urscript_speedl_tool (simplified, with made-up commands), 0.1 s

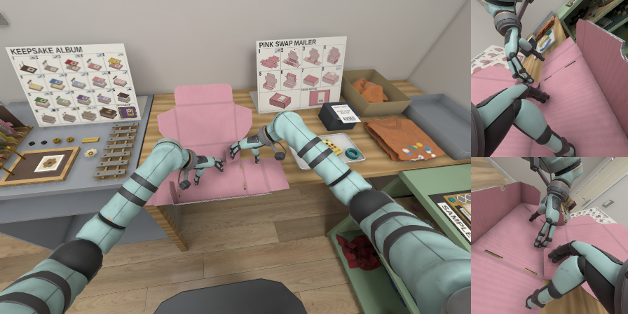R 44 524 418, -7 100 2, -98 -7 21, 75, tips 13 -5 105, 18 83 105, 3 82 106. L -81 558 367, 2 100 2, -81 3 -58, 81, tips 13 11 102, 18 -89 104, 4 -91 105. Base. Head -8 43. Camera 1350, 2 78 63, 100 -2 0

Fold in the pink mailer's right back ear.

right: speedl(in_tool([-0.015, 0.051, 0.043, 0.00, 0.00, 0.00]), a=5)
right: rq_move(18)
right: set_thumb([0.000, 0.000, 0.000])
right: set_index([0.000, 0.000, 0.000])
right: set_middle([0.000, 0.000, 0.000])
left: speedl(in_tool([0.000, 0.000, 0.000, 0.00, 0.00, 0.00]), a=5)
left: rq_move(28)
left: set_thumb([-0.010, -0.058, 0.009])
left: set_index([-0.010, 0.040, 0.010])
left: set_middle([0.000, 0.032, 0.000])
set_base([0.000, 0.000, 0.00])
set_head([0.00, 0.00])
